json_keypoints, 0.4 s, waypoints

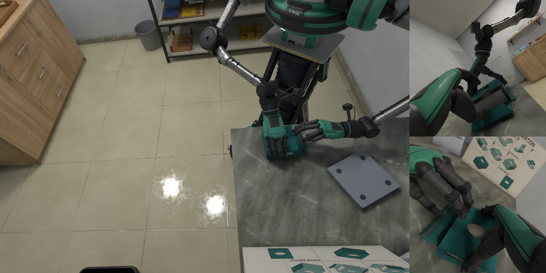R 366 159 36, -6 13 -99, 72 70 5, 96, tips 16 -22 117, 21 109 122, 4 106 125, -12 105 122, -29 106 101. L 308 215 61, 53 -57 -63, -43 46 -78, 59, tips 15 -10 124, 24 -84 125, 6 -84 125, -10 -40 66, -21 -39 60. Base. Camera 854 318 834, -35 -43 -83, -65 75 -12
{"right": {"points": [373.8, 143.0, 154.2, 324.9, 118.7, 32.7, 408.0, 199.4, 38.4], "thumb": [15.9, -21.6, 117.5], "index": [21.4, 109.2, 122.3], "middle": [4.3, 105.7, 125.1], "ring": [-12.5, 104.9, 121.7], "little": [-29.0, 105.7, 101.4]}, "left": {"points": [245.3, 283.7, 137.1, 291.5, 233.5, 30.8, 325.3, 196.9, 92.1], "thumb": [15.0, -10.3, 123.9], "index": [24.0, -84.3, 125.3], "middle": [6.5, -84.2, 125.0], "ring": [-10.2, -40.4, 66.1], "little": [-21.1, -38.7, 60.0]}, "base": [0.0, 0.0, 0.000]}

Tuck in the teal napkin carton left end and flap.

{"right": {"points": [372.3, 144.2, 148.0, 322.7, 119.4, 26.9, 405.7, 200.3, 31.8], "thumb": [15.6, -16.3, 118.4], "index": [22.5, 99.0, 125.4], "middle": [4.4, 102.8, 125.1], "ring": [-11.7, 100.7, 122.8], "little": [-29.9, 102.7, 103.4]}, "left": {"points": [252.0, 278.2, 123.8, 299.6, 226.2, 19.8, 331.3, 192.1, 78.0], "thumb": [15.0, -15.0, 124.9], "middle": [6.5, -84.4, 125.1], "ring": [-10.4, -40.7, 65.3], "little": [-20.6, -38.7, 60.1]}}
